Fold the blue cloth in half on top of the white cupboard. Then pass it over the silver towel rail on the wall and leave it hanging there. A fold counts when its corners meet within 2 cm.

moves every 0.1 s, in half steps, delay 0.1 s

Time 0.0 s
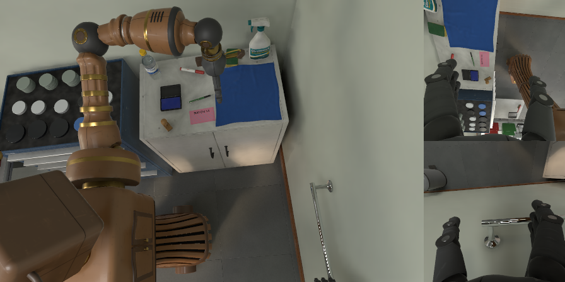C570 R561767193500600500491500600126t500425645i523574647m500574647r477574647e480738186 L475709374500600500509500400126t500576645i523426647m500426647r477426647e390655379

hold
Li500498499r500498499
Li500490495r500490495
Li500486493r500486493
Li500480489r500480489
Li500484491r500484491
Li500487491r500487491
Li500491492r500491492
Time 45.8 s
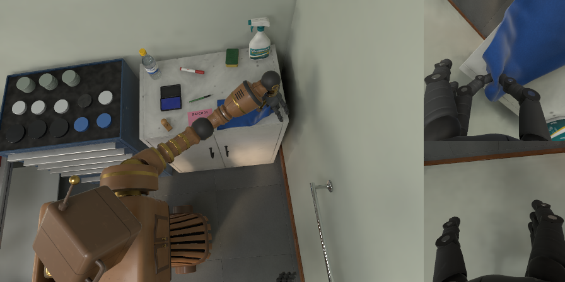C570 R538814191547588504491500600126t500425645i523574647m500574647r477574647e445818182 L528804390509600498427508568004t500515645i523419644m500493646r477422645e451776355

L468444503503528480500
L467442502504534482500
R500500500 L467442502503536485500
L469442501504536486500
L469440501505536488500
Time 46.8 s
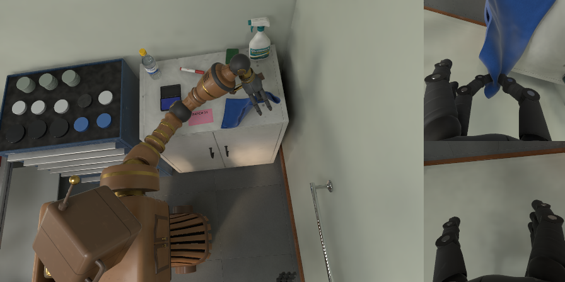C570 R538815191547588504491500600126t500425645i523574647m500574647r477574647e445818182 L514774390535594493482514597003t500514644i523419644m500493646r477422645e428770373

L508456485507534487500
L508456485507534487500
L509456486506534486500
L509458486506534486500
L509458486508534485500
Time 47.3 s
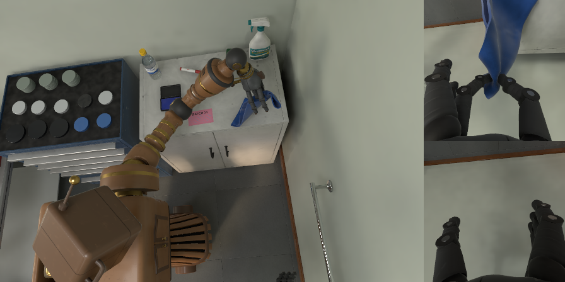C570 R538815191547588504491500600126t500425645i523574647m500574647r477574647e445818183 L516762386543589486515508599003t500513644i523419644m500492646r477422645e430766374

L508456485509534484500
L509456484509532482500
L513452482509532482500
L517450477510530481500
L524446473512528480500
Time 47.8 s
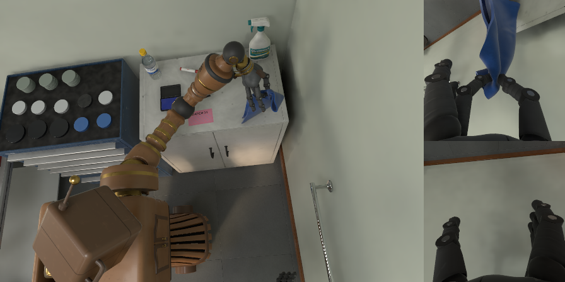C570 R538815191547588504491500600126t500425645i523574647m500574647r477574647e445818182 L519750381550584479545495589003t500513644i523419644m500492646r477422645e434762373

L528444472513528477500
L529442469513528477500
L529442469513526477500
L529442469514526479500
L529442469514526479500
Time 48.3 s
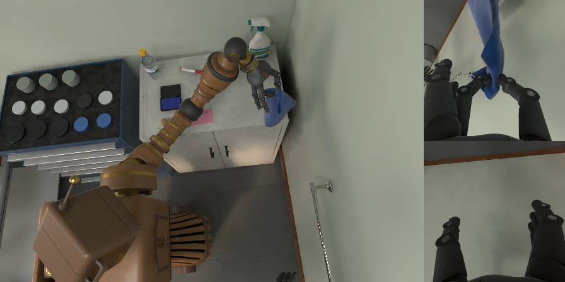C570 R538815191547588504491500600126t500425645i523574647m500574647r477574647e445818182 L527734374560575474564474573003t500513644i523419644m500492646r477422645e444758369

L529442469514526479500
L530442471514528479500
L528444472514526479500
L526448473512524480500
L522456477510520485500
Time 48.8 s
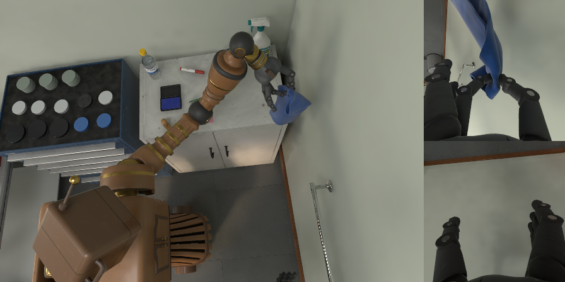C570 R538815191547588504491500600126t500425645i523574647m500574647r477574647e445818183 L536719365566567467573453550003t500513644i523419644m500492646r477422645e455750361

L515470485506512490500
L507484492503506494500
hold
hold
hold
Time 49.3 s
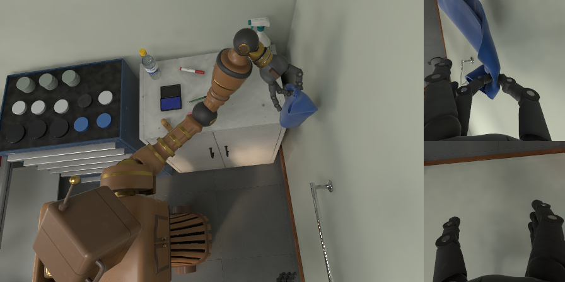C570 R538815191547588504491500600126t500425645i523574647m500574647r477574647e445818182 L539712362568564464573445539003t500513644i523419644m500492646r477422645e459745358

hold
L499498498
hold
hold
hold
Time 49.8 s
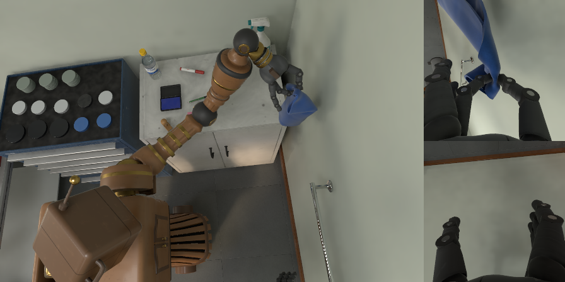C570 R538815191547588504491500600126t500425645i523574647m500574647r477574647e445818182 L539712362568564464573445540003t500513644i523419644m500492646r477422645e459746358

hold
hold
hold
hold
hold
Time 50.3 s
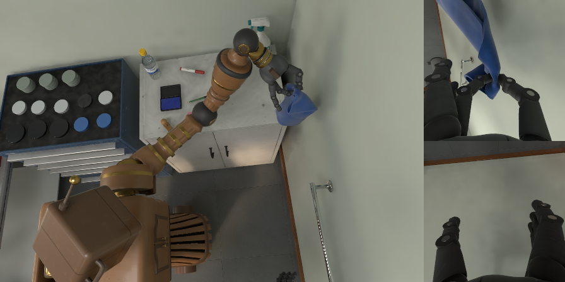C570 R538815191547588504491500600126t500425645i523574647m500574647r477574647e445818182 L539712362568564464573445540003t500513644i523419644m500492646r477422645e459746358

hold
hold
hold
hold
hold
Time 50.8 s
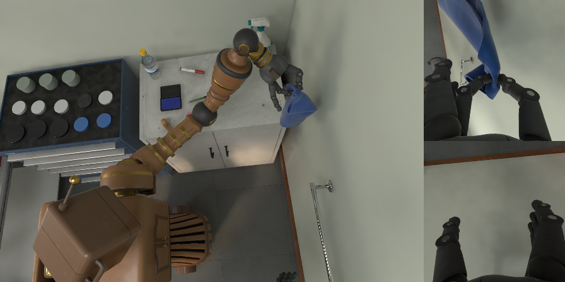C570 R538815191547588504491500600126t500425645i523574647m500574647r477574647e445818182 L539712362568564464573445540003t500513644i523419644m500492646r477422645e459746358

hold
hold
hold
hold
hold
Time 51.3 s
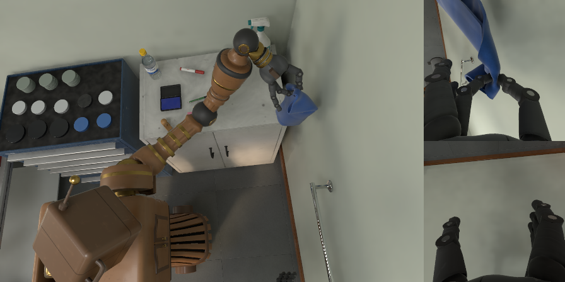C570 R538815191547588504491500600126t500425645i523574647m500574647r477574647e445818182 L539712362568564464573445540003t500513644i523419644m500492646r477422645e459746358

hold
hold
hold
hold
hold
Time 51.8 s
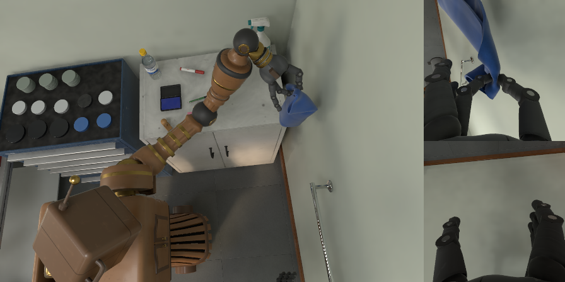C570 R538815191547588504491500600126t500425645i523574647m500574647r477574647e445818182 L539712362568564464573445540003t500513644i523419644m500492646r477422645e459746358

hold
hold
hold
hold
hold
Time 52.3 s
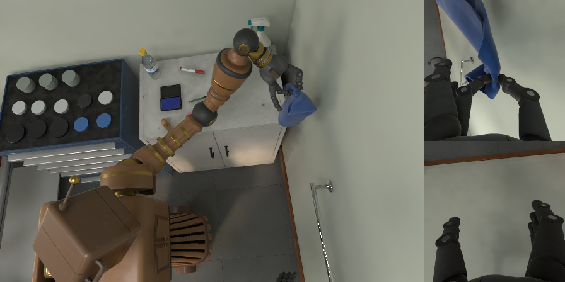C570 R538815191547588504491500600126t500425645i523574647m500574647r477574647e445818182 L539712362568564464573445540003t500513644i523419644m500492646r477422645e459746358

hold
hold
hold
hold
hold
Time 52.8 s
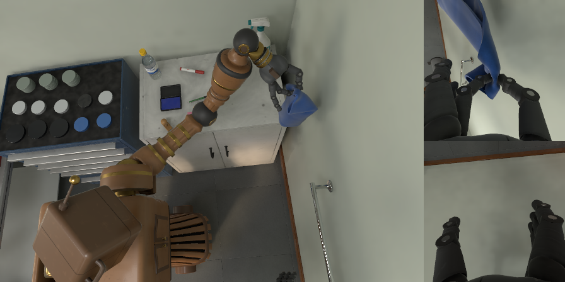C570 R538815191547588504491500600126t500425645i523574647m500574647r477574647e445818182 L539712362568564464573445540003t500513644i523419644m500492646r477422645e459746358

hold
hold
hold
L503496489500504500500
L507490476497506499500
L515482456495510498500
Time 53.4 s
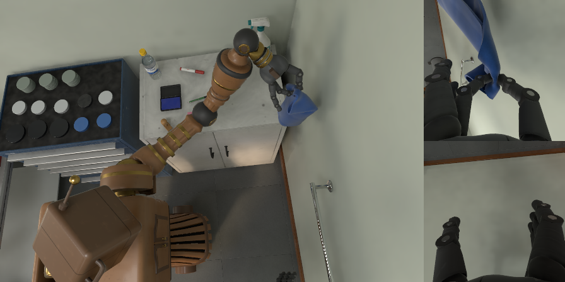C570 R538815191547588504491500600126t500425645i523574647m500574647r477574647e445818182 L540711361567564463574445539003t500513644i523419644m500492646r477422645e459745357

L524476438492514498500
L528472421490516498500
L530472416488518499500
L529470414488518499500t500471483
L529468414488518499500
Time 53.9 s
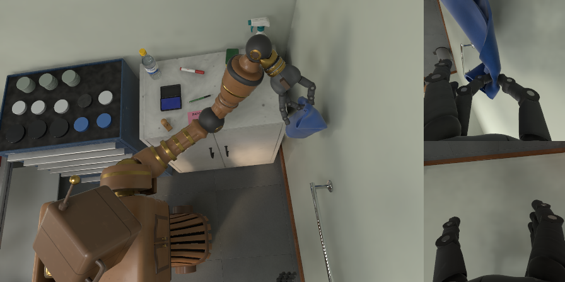C570 R538815191547588504491500600126t500425645i523574647m500574647r477574647e445818183 L547705343562559449578447534003t500513644i523419644m500492647r477422645e467741348

L529470414487518498500
L530472416487518498500
L528476417489516497500
L525482419492514493500m500544466
L520492423493510488500
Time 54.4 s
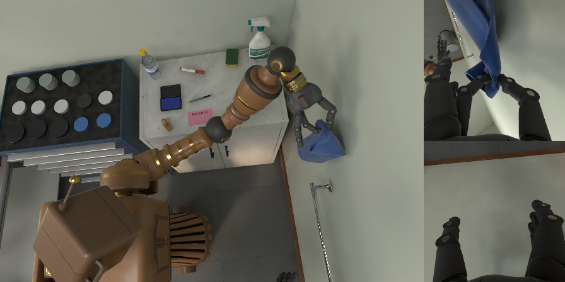C570 R538815191547588504491500600126t500425645i523574647m500574647r477574647e445818183 L555698320553552433582449526003t500512644i523419644m500492647r477422645e474733336

L518498427493508488500
L516502428495508487500
L514502429495508487500
L514502429494508485500
L515502426494508485500
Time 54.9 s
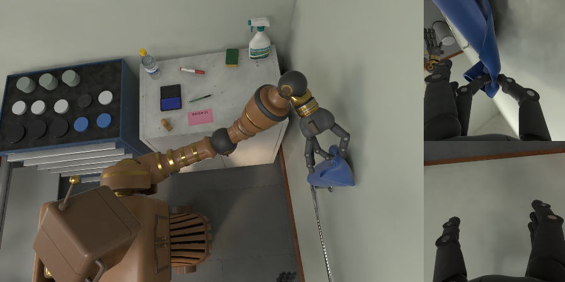C570 R538815191546588504491500600126t500425645i523574647m500574647r477574647e445818182 L561697299553543426578442522003t500512644i523419644m500492647r477422645e478739326

L515502426494506485500
L516504428495506487500
L516502428497508486500
L516502428495508487500
L514502433495506487500
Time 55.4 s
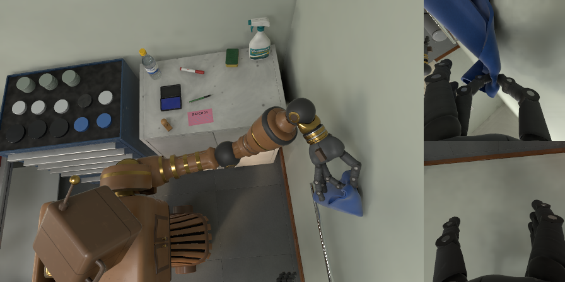C570 R538815191547588504491500600126t500425645i523574647m500574647r477574647e445818182 L566698279552532421571432519003t500512644i523419644m500492647r477422645e481745315

L512502442496506488500
L509500457497504490500
L505500475
L501500488
L499498498499500498500
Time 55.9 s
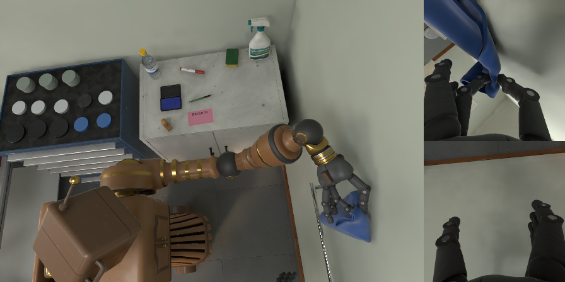C570 R538815191547588504491500600126t500425645i523574647m500574647r477574647e445818183 L569698265551525418566427519003t500512644i523419644m500492647r477422645e482747307

hold
hold
hold
hold
hold
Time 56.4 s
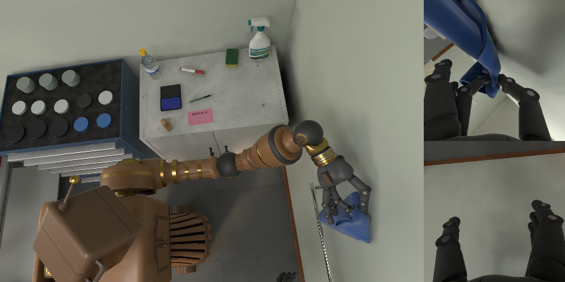C570 R538815191547588504491500600126t500425645i523574647m500574647r477574647e445818182 L569698265552525418565427519003t500512644i523419644m500492647r477422645e482748307

hold
L497498499
hold
hold
hold
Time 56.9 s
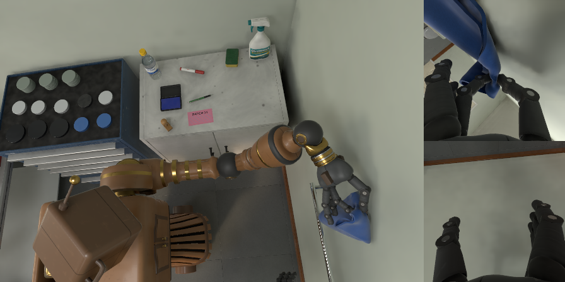C570 R538815191547588504491500600126t500425645i523574647m500574647r477574647e445818182 L569698265552525418565427519003t500512644i523419644m500492647r477422645e482748307

hold
hold
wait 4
L500508500
L500520500
L498534501
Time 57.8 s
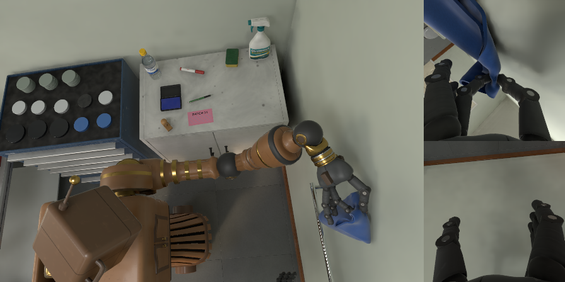C570 R538815191547588504491500600126t500425645i523574647m500574647r477574647e445818182 L569699265552525418565427519003t500512644i523419644m500492647r477422645e482748307

L498544501
L500548500
L500548500
L497550499
L497550499
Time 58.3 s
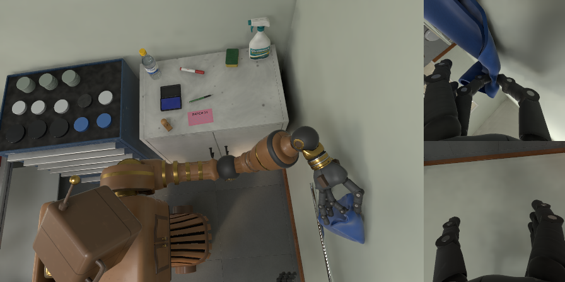C570 R538815191546588504491500600126t500425645i523574647m500574647r477574647e445818182 L569711265552525418565427519003t500512644i523419644m500492647r477422645e480758307

L498550501499500503500
L498550501497500506500
L498554501495498512500
L498560501494496519500
L496562502493496524500
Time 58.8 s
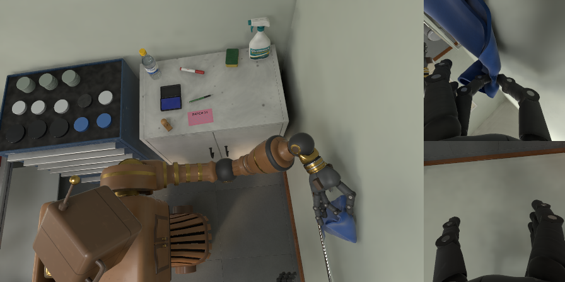C570 R538815191546588504491500600126t500425645i523574647m500574647r477574647e445818182 L569725265551525418569431521003t500512644i523419644m500492647r477422645e477769307

L495562503491496525500
L495560503492496527500
L492560502493496529500
L488556502495498530500
L481550503496500527500
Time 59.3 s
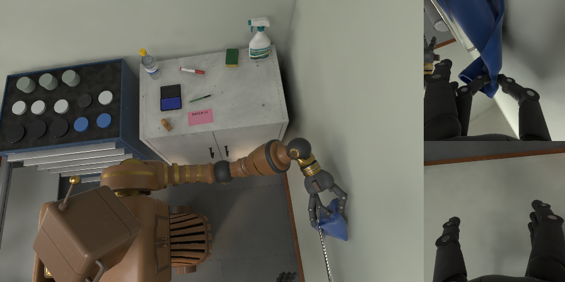C570 R538815191546588504491500600126t500425645i523574647m500574647r477574647e445818182 L568743266548531418582451529002t500512644i523419644m500492647r477422645e473778307

L467534502496504522500
L454520502497508520500
L446514501498510517500
L446516501497512515500
L453526500499512514500
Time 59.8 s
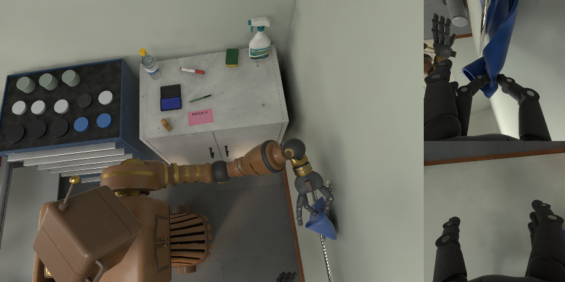C570 R538815191546588504491500600126t500425645i523574647m500574647r477574647e445818182 L558752266537537415592471527002t500512643i523419644m500492647r477422645e470784308

L459536499499510514500
L462542497498510513500
L465544498498510513500
L470544498498508513500
L474546498497508511500
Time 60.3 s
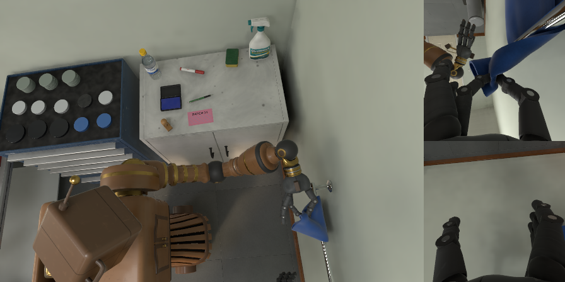C570 R538815191546588504491500600126t500425645i523574647m500574647r477574647e445818182 L546762265524539411597483519002t500512643i523419644m500492647r477422645e465791310

L484546500498506510500
L493544499498502510500
L497544499498500508500
L500544500499500507500
L501544502499500507500
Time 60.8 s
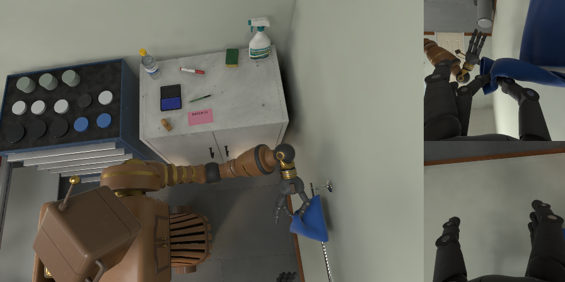C570 R538815191547588504491500600126t500425645i523574647m500574647r477574647e445818182 L542775265517539409599492515002t500511643i523419644m500492647r477422645e460797310

L502544499499500507500
L502534499498500505500
L500522500499500503500
L498512501
hold
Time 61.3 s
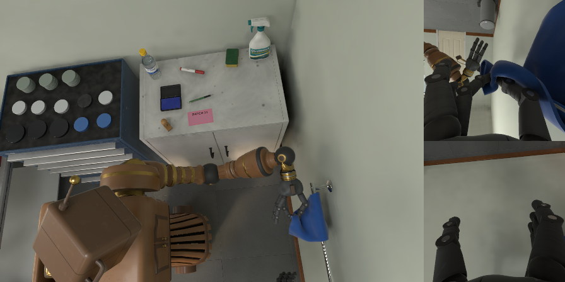C570 R538815191547588504491500600126t500425645i523574647m500574647r477574647e445818182 L543785265515539409599497515002t500511643i523419644m500492647r477422645e458800309

Lm500544465
hold
hold
hold
hold
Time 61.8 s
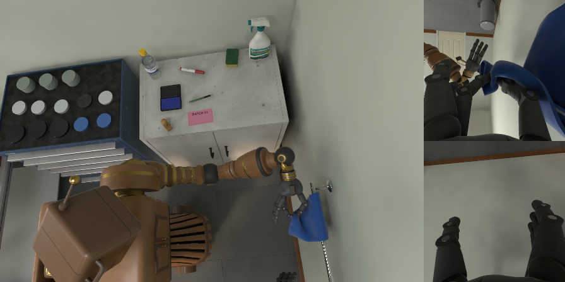C570 R538815191547588504491500600126t500425645i523574647m500574647r477574647e445818182 L543785265515539409599497515002t500511643i523419644m500492647r477422645e457800309

hold
hold
hold
hold
hold
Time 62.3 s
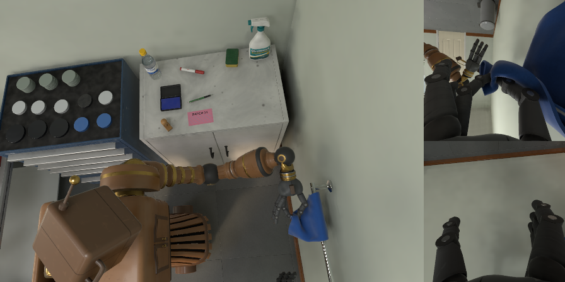C570 R538815191547588504491500600126t500425645i523574647m500574647r477574647e445818182 L543785265515539409599497515002t500511643i523419644m500492647r477422645e457800309

hold
hold
hold
hold
hold
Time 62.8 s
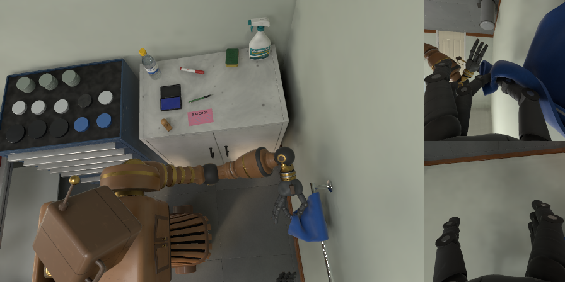C570 R538815191547588504491500600126t500425645i523574647m500574647r477574647e445818182 L543785265515539409599497515002t500511643i523419644m500492647r477422645e457800309

hold
hold
hold
hold
hold
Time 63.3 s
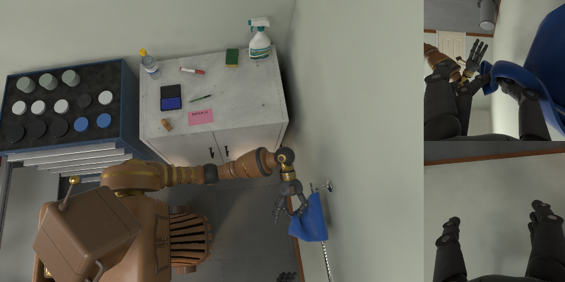C570 R538815191547588504491500600126t500425645i523574647m500574647r477574647e445818182 L543785265515539409599497515002t500511643i523419644m500492647r477422645e457800309

hold
hold
hold
Lt500480489i500496498m500535475r500495498
Lt500501498i500489493m500507493r500487493
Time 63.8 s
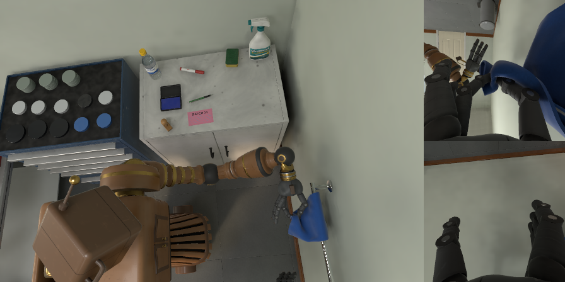C570 R538815191547588504491500600126t500425645i523574647m500574647r477574647e445818182 L543785265515539409599497515002t500511643i523419644m500492647r477422645e457800309

Lt500519501i500484490m500481499r500479487
Lt500524502i500486491m500475500
Lt500525502i500488491m500473500r500488491
Lt500515501m500484500r500492494
Lt500505500m500495500
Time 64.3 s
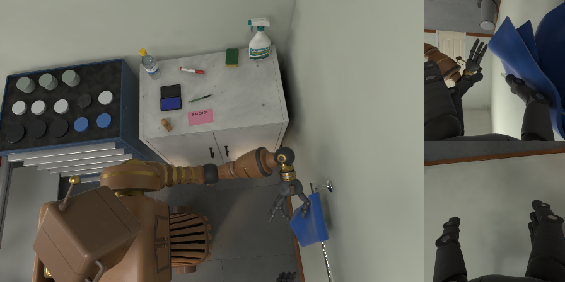C570 R538815191547588504491500600126t500425645i523574647m500574647r477574647e445818182 L543785265515539409599497515047t500533645i523402633m500468647r477401632e457800309

Li500496496m500501500
hold
Lt500499500i500496496
hold
Li500496496
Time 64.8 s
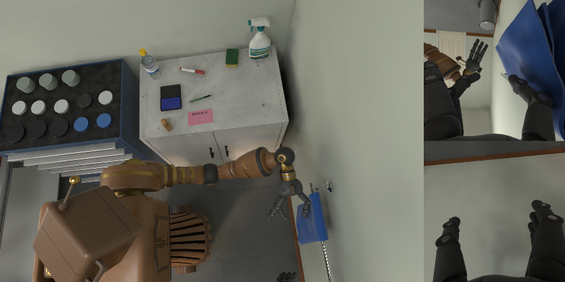C570 R538815191547588504491500600126t500425645i523574647m500574647r477574647e445818182 L543785265515539409599497515051t500535645i523401632m500466646r477397629e457800309

hold
hold
hold
hold
L497498504
